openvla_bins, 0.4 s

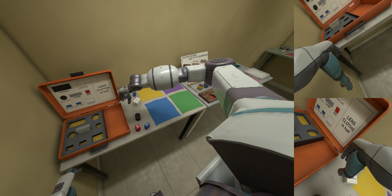R -171 20 817, 0 70 71, -78 -44 44, 42, tips 21 27 153, 30 89 154, 5 90 154. L -381 480 538, 0 71 71, 43 64 -64, 119, tips 21 14 152, 30 -130 154, 6 -130 154. Base. Head -32 45. Camera 1523, 0 -71 -71

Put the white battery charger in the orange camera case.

168 105 168 128 109 108 91 128 128 128 128 128 128 128 128 128 128 128 128 128 128 128 255 128 128 128 128 128 128 128 128 128 128 128 128 128 128
